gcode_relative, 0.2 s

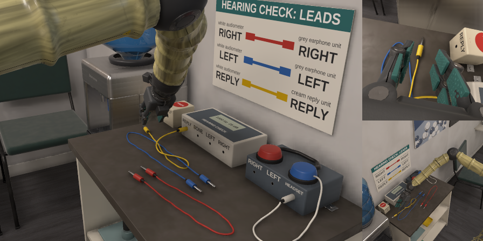R 959 -33 84, 38 59 -71, 85 -53 1, 42. Camera 113 -747 516, 76 53 -38, 58 -81 1

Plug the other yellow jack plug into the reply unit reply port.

G91 G1 X10.2 Y18.3 Z-20.7 A0.0 B0.0 C0.0 S28.3
